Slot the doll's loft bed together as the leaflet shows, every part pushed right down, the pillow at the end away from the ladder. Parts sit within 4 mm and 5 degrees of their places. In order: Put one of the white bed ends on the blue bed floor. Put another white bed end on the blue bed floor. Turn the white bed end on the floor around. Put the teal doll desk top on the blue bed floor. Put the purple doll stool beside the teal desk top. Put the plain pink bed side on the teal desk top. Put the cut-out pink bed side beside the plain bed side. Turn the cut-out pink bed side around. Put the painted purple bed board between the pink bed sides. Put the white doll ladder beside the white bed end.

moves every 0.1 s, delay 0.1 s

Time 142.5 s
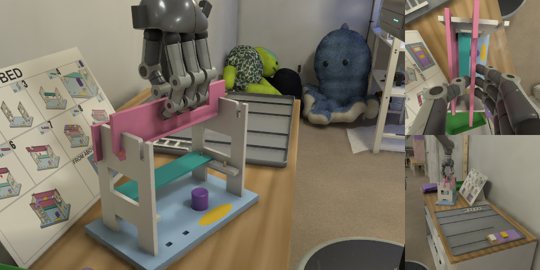C522 R491549404504600497576495435006t500484676i530513679m500513678r470513678e564430445

Rt500512495i500494497m500497498r500494498
Rt500514494i500493497m500495498r500493498
Rt500513495
Rt500512495m500495498
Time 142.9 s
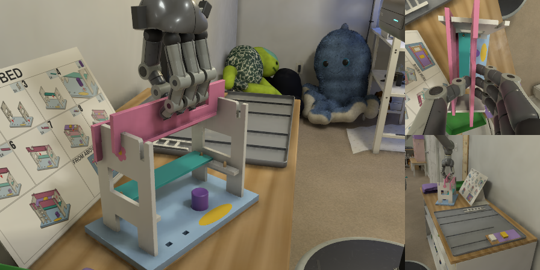C522 R491549404504600497576495435004t500486675i530512678m500513677r470513678e564430445

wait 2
R500497500
R500494500
R500490500
R501487500
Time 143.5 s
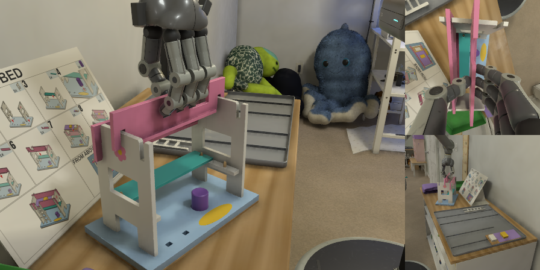C522 R491547404504600497576495435004t500486675i530512678m500513677r470513678e564429446

R500483500
R500481500500501500500
R500481500501506500500
R501482500501513499500
